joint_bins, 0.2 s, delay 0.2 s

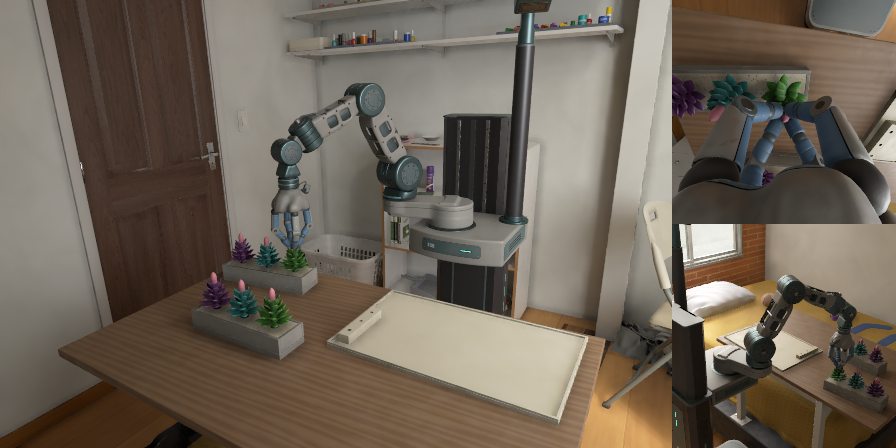R joints 76 -51 21 101 0 58 -78, 454 -326 145, 0 0 -100, 60 80 0, 10, tips 0 -15 157, 15 0 157, 0 14 157, -14 0 157. Torso joints 585. Base. Camera 1450 539 601, -78 -55 -30, -57 82 -4

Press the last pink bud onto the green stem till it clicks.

128 128 131 129 128 125 128 0 128 128 128 128 128 128 128 128 128 128 128 128 128 128 128 128
